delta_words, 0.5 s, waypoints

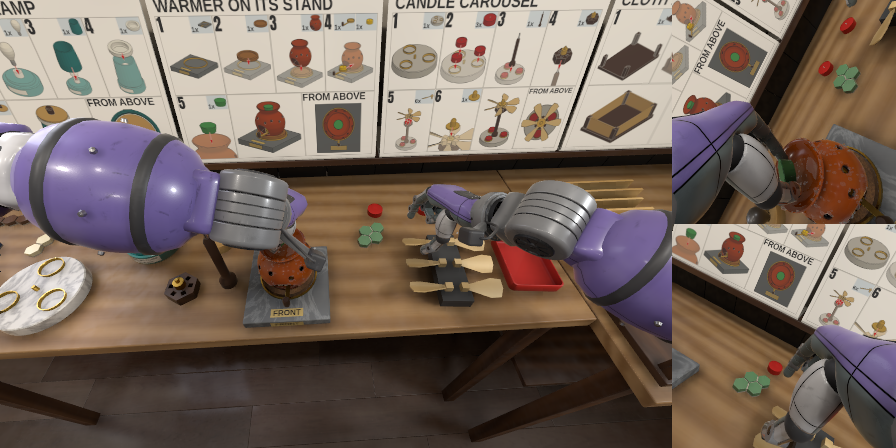R 151 405 349, -28 95 14, -19 -20 96, 39, tips 15 9 124, 14 84 126, 7 43 74, -10 40 66. L -96 394 323, -30 95 12, -32 2 -95, 15, tips 15 -26 124, 15 -67 126, 6 -44 63, -10 -42 56. Base. Head 0 48. Camera 738, 0 74 67, 100 0 0

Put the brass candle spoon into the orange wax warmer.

R right 0 cw 1 close 1t500500500i500500500m500500499r500500500 L right 4 down 2 near 1 tipaway 6 ccw 1 tipleft 19 close 14t501488497i502511497m500500500r500500500 B500500500 E500500
